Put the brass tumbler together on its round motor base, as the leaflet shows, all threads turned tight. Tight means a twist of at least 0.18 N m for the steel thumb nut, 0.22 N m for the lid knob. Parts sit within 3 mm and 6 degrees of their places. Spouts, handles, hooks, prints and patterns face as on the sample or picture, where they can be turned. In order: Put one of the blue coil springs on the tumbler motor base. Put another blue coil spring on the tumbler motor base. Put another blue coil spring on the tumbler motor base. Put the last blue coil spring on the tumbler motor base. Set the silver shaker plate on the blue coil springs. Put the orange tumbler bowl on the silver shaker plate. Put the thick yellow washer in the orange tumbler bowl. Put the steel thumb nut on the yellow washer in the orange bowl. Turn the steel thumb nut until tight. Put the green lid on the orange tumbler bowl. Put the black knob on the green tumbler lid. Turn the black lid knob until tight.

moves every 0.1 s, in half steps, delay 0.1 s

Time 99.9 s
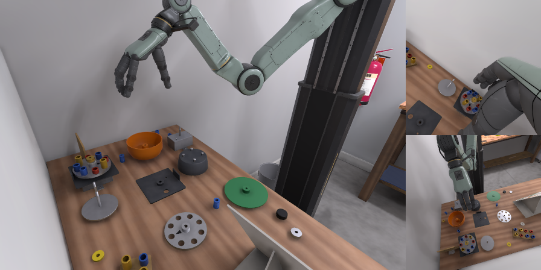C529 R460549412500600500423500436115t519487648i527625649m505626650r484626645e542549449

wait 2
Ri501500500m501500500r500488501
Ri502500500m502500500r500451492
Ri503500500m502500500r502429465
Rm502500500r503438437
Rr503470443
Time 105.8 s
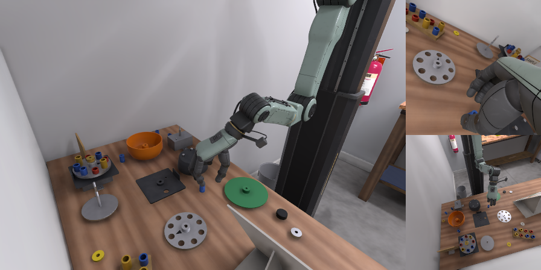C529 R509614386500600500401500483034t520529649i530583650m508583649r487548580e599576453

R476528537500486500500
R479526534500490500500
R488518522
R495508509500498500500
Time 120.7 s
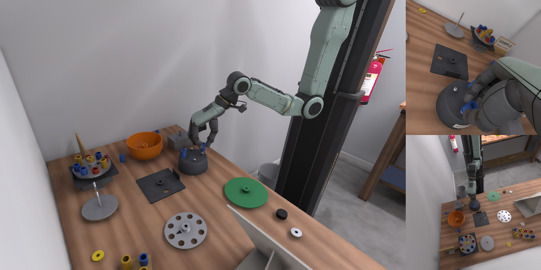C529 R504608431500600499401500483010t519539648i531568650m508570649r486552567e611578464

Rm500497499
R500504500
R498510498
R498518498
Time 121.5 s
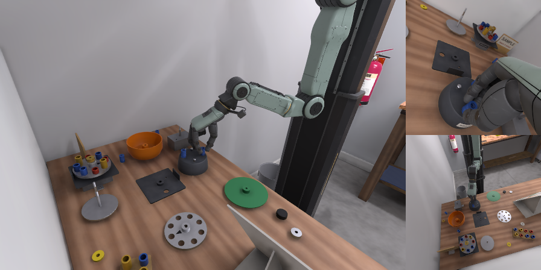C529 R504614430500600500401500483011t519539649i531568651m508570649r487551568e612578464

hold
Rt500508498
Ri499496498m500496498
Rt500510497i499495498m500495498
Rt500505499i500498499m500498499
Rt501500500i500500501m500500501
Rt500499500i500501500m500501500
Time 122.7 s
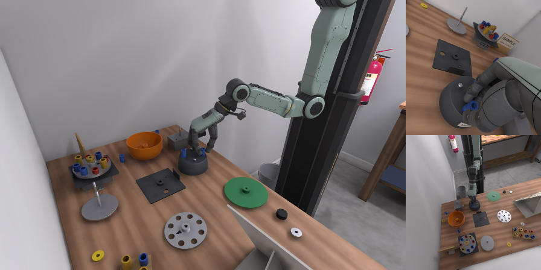C529 R504615430500600500401500483014t519537649i531569651m508572650r487551568e613578465

Rt500491500i500513500m500510500r500499506
Rt500495500r500499506
Rt500499500r500499506
Rt500501500i500501499r500499506
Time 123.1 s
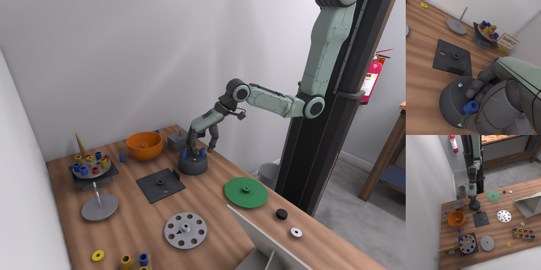C529 R504615430500600500401500483034t519528649i531582651m508582650r487550574e613578465

hold
hold
hold
Rr500499500
R500494502
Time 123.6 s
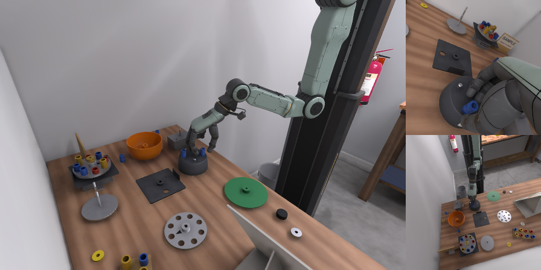C529 R504615430500600500401500483034t519529649i531583650m508583650r487549579e613578465

R501482504
R499468516500506500500
R494458536500514500500
R492458552500522500500
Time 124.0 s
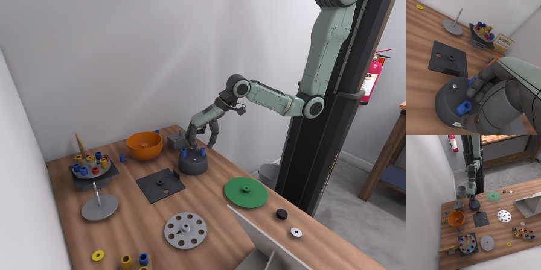C529 R503610433500600499401500487034t519529649i531583650m508583650r487548579e612578464

R492464558500530500500
R492472558500534500500
R492478560502534500500
R492484562502534498500
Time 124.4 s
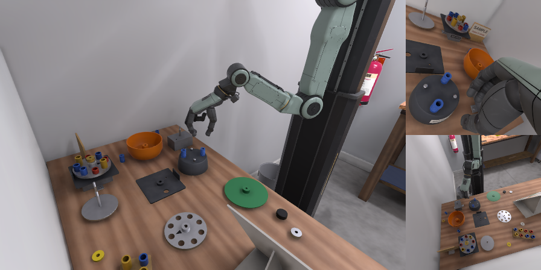C529 R501602446499600499400499510034t519529649i531583650m508583650r487548579e611578464

R493488564502534500500
R491492564502534500500
R491496564502532500500
R491498564502532500500
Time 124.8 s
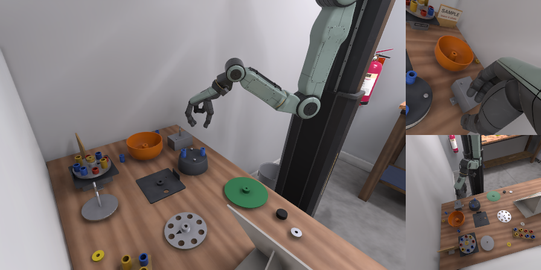C529 R500600460500600499406500535034t519529649i531583650m508583650r487548579e608578464

R493502564500534500500
R493504556502530500500
R495502541502522500500
R496500525502512500500
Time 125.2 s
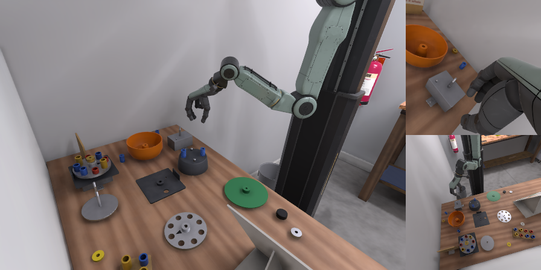C529 R498600474500600499417500556034t519529649i531583650m508583650r487548579e605577464

hold
hold
R500500498500500500500
hold
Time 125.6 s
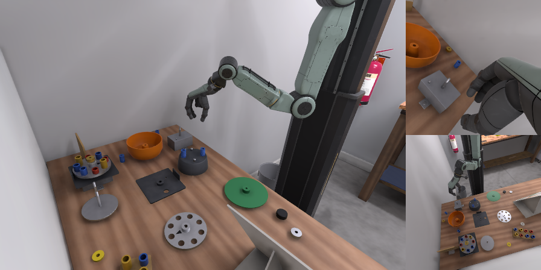C529 R498600476500600500419500559034t519529649i531583650m508583650r487548579e604577464

B500500504
B500500514
B500500529
R502500498 B500500541
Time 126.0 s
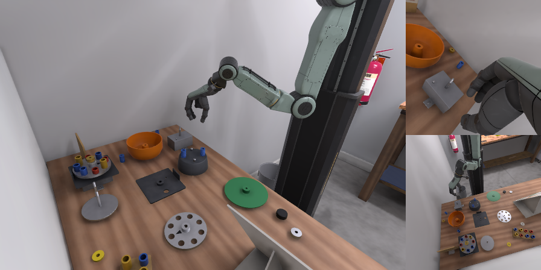C529 R497600472500600500417500556034t519529649i531583650m508583650r487548579e604577463

B500500550
B500500553
R500500498 B500500551
B500500543
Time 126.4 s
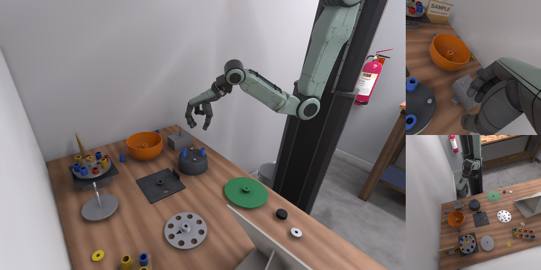C529 R500600450500600500409500541034t519529649i531583650m508583650r487548579e607577460

B500500532
R500500502 B500500518
B503500506
R499500504 B512500500
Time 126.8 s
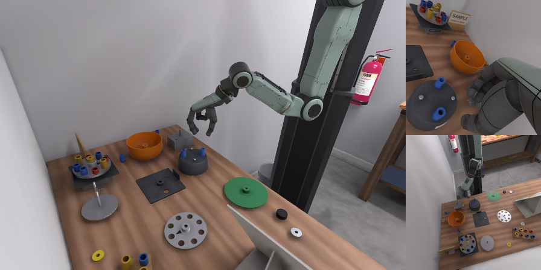C529 R502600441500600500406500535034t519529649i531583650m508583650r487548579e608577458

B525500499
B537500499
B545500500
B550500500
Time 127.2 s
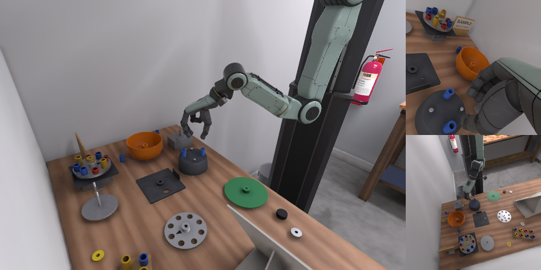C529 R493600430500600500406500535034t519529649i531583650m508583650r487548579e599577446

B549500500
B543500500
B534500501
B523500501
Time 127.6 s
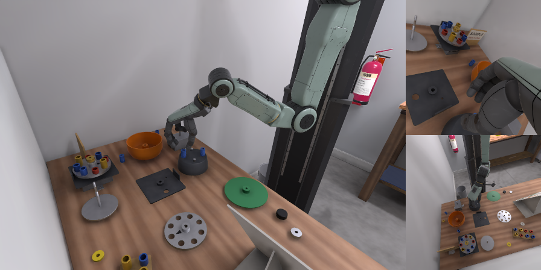C529 R482600413500600500406500535034t519529649i531583650m508583650r487548579e588577430

hold
hold
hold
hold
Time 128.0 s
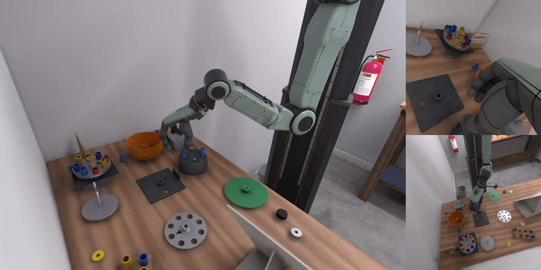C529 R481600412500600500406500535034t519529649i531583650m508583650r487548579e586577428

hold
hold
R494502511500506500500
R489500530500514500500
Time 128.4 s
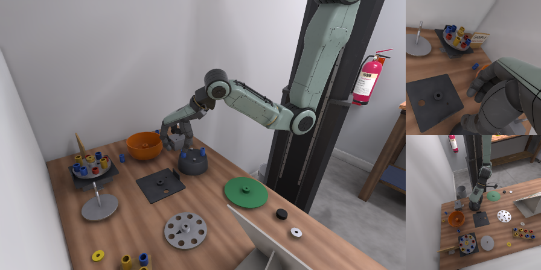C529 R481600412500600500407500536034t519529649i531583650m508583650r487548579e586577428

R482502550500524500500
R474504561500532500500
R470504566500536500500
R470504566502536500500
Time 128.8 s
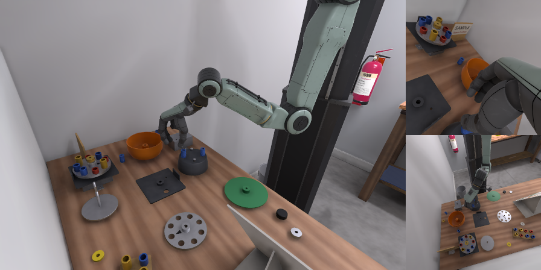C529 R476601423500600499416501554034t519529649i531583650m508583650r487548579e583577428

R471504568502534500500
R471502568502534502500
R473504567502536502500
R472504565502536500500
